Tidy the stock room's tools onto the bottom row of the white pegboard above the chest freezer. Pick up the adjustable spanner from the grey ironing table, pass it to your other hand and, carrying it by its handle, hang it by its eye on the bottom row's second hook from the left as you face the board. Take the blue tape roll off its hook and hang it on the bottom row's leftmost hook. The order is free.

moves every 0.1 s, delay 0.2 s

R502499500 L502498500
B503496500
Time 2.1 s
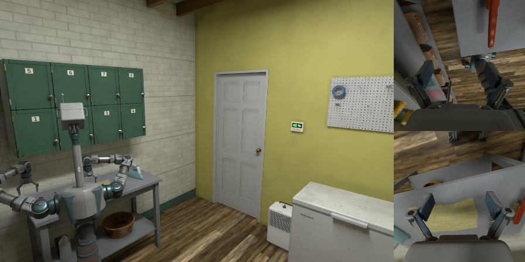C511 R273696690500600500419500441096e344655724 L178693648499600500581501558096e173652570

B511486500
B520474500
B527464500
B530460500
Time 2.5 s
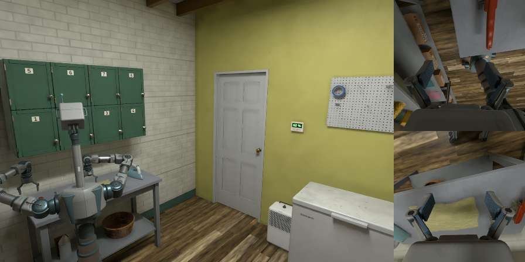C511 R274695693501600501419501441096e345655727 L179693651500600501581500558096e174652573

B529462500
B523471500
L497499494 B513485500
hold
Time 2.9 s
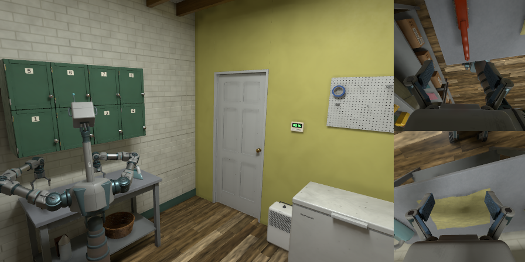C511 R282696717500600499419500441096e353656747 L188692675499600499581501558096e180651594

L492501489
hold
hold
hold
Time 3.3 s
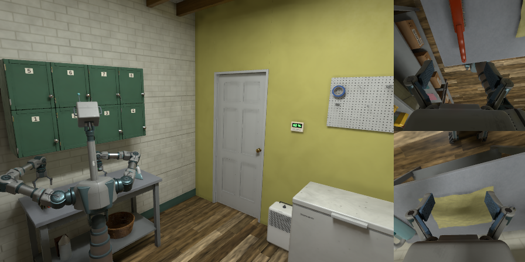C511 R281695716501600500419501441096e350655751 L186693675500600500581500558096e180653596

hold
hold
hold
hold
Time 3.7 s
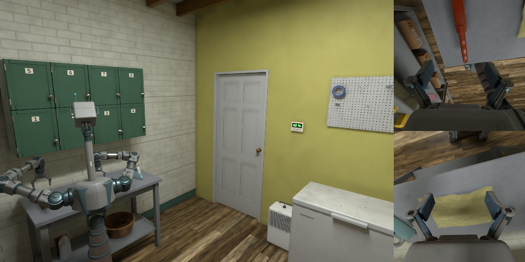C511 R281696717501600500419501441096e352655751 L186693676500600500581500558096e181652597

hold
L501503502 B500500500
L502507506
R502499500 L504514513
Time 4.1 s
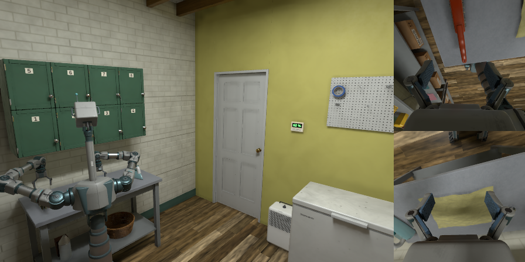C511 R282696718501600500419500441096e353655751 L187693676499600500581501558096e181652597

L506521521
L506528528
L506533533500500501496
L502533537501500501500e502507538
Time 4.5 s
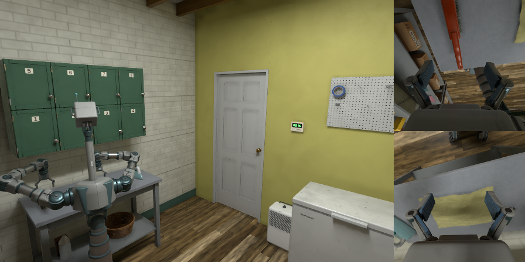C511 R282696718501600500419501441096e353655751 L188701684500600500581501558096e180653603

L497529540502499501484e505505539
L492523543503499501500
L487517545503498502484
L483513546503498502500
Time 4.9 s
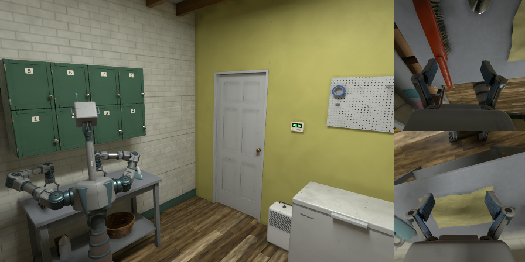C511 R282696718501600500419501441096e353655751 L187715701499600500581501559080e181655619

L481512547503498502485
L481511546503498502500
L482510544504499502490
L484509539503499502500
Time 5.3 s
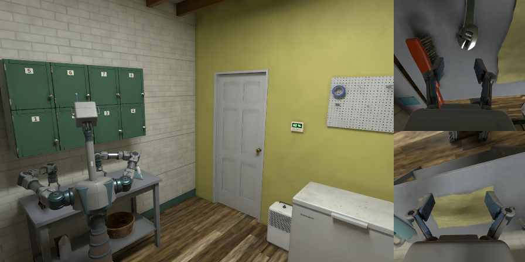C511 R282696718501600500419501441096e353655751 L178723724497600503579500562058e187663642

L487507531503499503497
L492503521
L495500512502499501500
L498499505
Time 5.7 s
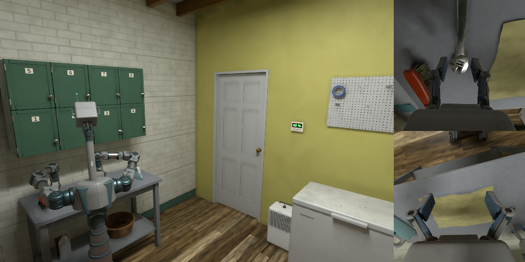C511 R282696718501600500419500441096e353655751 L172727738495600506578500562048e196669657

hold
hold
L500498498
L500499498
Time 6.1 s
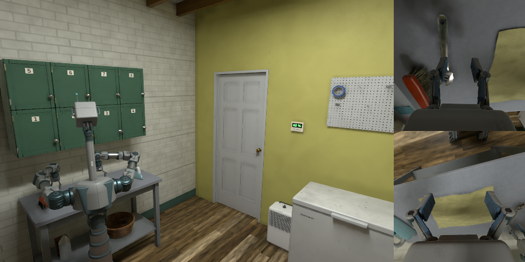C511 R282696718501600500419500441096e353655751 L171727740495600507578499563048e197670659

L500501496
L499504493499500500500
L497510488497500499500
L497515484496500497500
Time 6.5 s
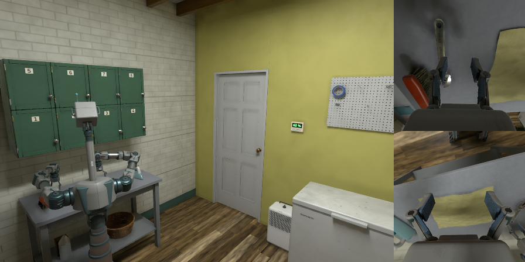C511 R282696718501600500419500441096e353655751 L171728739495600507578500563048e196670658

L497517483497500497500
L497517486497500498500
L499516491
L500515495
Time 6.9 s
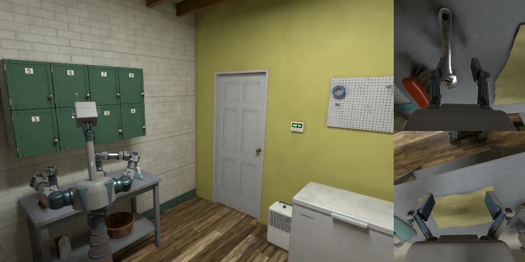C511 R282696718501600500419500441096e353655751 L169736733499600501578500563048e193674655

L500511497
L501507498
Le504502506
L502503499
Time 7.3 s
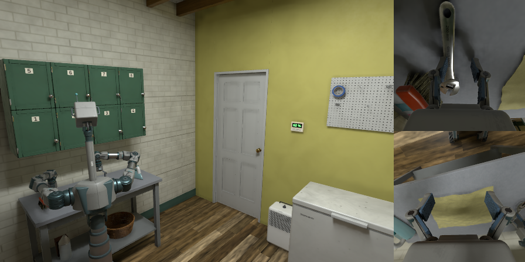C511 R282696718501600500419500441096e353655751 L168741732499600501578500563048e193677655

L502503499500500499460
L502503499500500499460
L502503499500500499460
L504504500501500499460
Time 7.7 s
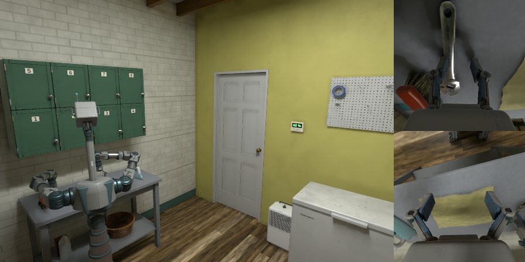C511 R282696718501600500419500441096e353655751 L168741731499600500578501563042e193676655

L503505500501500499475
hold
hold
hold
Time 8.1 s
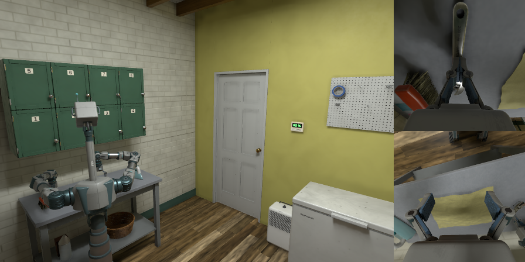C511 R282696718500600500419500441096e353655751 L169741732500600500578500563000e193676655

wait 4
L499501499
L499497499
L499488499
L500476498
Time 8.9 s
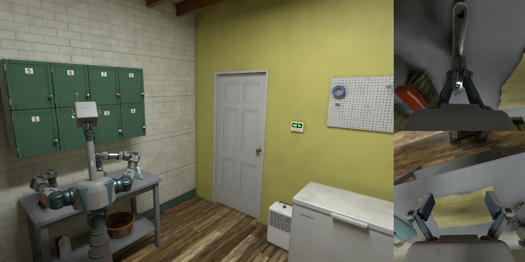C511 R282696718500600500419500441096e353655751 L169741732500600500578500563000e193676655

L502467498
L502476498
hold
L501499499
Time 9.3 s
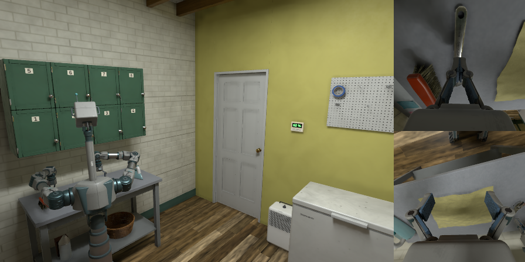C511 R282696718500600500419500441096e353655751 L169730732500600501578500563000e193671654

L501499499500500500540
L502500496500501500540
L504503492500502500540
L506509489500503500535
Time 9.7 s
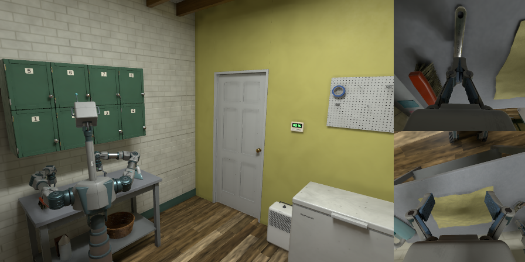C511 R282696718501600500419500441096e353655751 L169730732500600501578500563002e193671655

L506514488500504500500
L504517491
L503518495
L502515498
